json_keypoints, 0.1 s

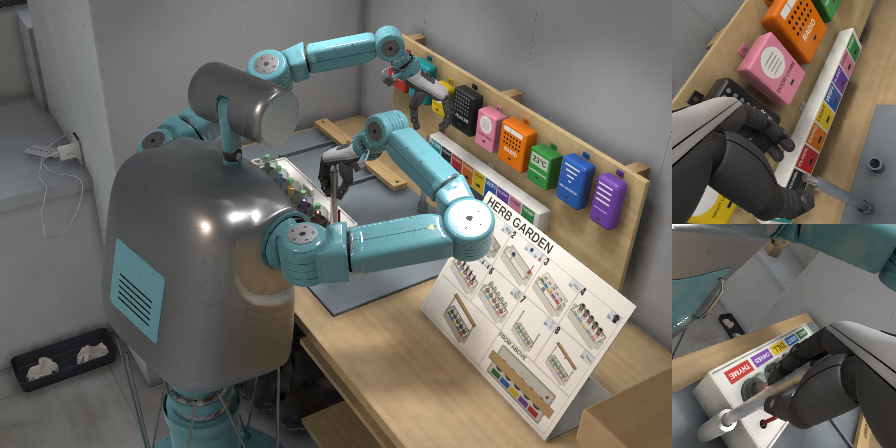R 357 -53 213, -3 5 -100, -14 99 5, 6, tips 15 37 124, 24 60 125, 6 57 125. L 678 -30 259, 0 0 -100, -71 71 0, 44, tips 15 -17 125, 24 -77 126, 6 -76 125. Base. Camera -689 -1196 1193, 56 61 -57, 74 -67 1
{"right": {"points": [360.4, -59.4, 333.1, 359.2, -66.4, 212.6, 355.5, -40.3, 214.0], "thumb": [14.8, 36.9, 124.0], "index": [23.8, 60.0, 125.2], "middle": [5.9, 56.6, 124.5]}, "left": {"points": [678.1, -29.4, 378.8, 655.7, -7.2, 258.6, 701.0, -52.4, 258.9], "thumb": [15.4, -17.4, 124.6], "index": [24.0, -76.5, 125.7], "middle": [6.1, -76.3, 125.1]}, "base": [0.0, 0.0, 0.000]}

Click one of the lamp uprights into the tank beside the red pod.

{"right": {"points": [360.0, -60.0, 319.1, 358.1, -64.0, 198.8, 355.2, -44.2, 199.9], "thumb": [17.9, 49.9, 120.0], "index": [21.6, 48.2, 120.7], "middle": [5.9, 55.4, 124.3]}, "left": {"points": [678.0, -29.3, 378.8, 655.6, -7.0, 258.7, 701.0, -52.4, 259.0], "thumb": [15.5, -17.1, 124.6], "index": [24.0, -76.6, 125.6], "middle": [6.1, -76.4, 125.1]}}
